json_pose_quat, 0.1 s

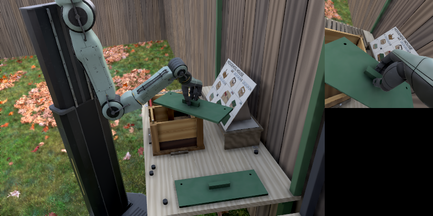R 291 395 284, 0 0 -100, -1 100 0, 16, tips 19 38 149, 30 73 150, 8 73 150, -14 51 67. Base. Camera 944 -545 897, -59 64 -49, 77 63 -9
{"arm": {"position": [0.291, 0.395, 0.284], "rotation": [0.000, 0.006, -1.000, 0.002], "gripper": 0.016, "thumb": [0.019, 0.038, 0.149], "index": [0.030, 0.073, 0.150], "middle": [0.008, 0.073, 0.150], "ring": [-0.014, 0.051, 0.067]}, "base": [0.000, 0.000, 0.000]}

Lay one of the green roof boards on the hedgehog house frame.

{"arm": {"position": [0.267, 0.416, 0.282], "rotation": [0.002, -0.075, -0.997, 0.001], "gripper": 0.001, "thumb": [0.022, 0.067, 0.137], "index": [0.028, 0.058, 0.144], "middle": [0.007, 0.058, 0.143]}}
